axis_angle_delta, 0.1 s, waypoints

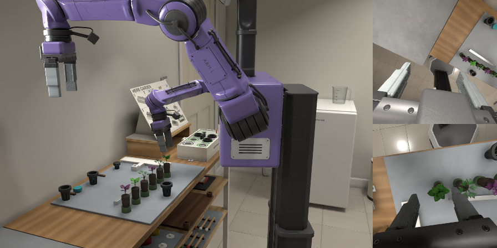R 351 -338 149, -20 5 -98, 26 97 0, 64. L 544 219 484, 0 0 -100, 0 -100 0, 94. Base. Camera 153 1105 613, 7 -97 -24, -100 -7 -1

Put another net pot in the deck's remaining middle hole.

right position: -0.7 8.8 0.1; rotation: 0.39 -0.59 0.70 0.6
left position: 0.1 0.0 0.0; rotation: -0.93 0.15 0.33 0.1
base: 0.0 0.0 0.0
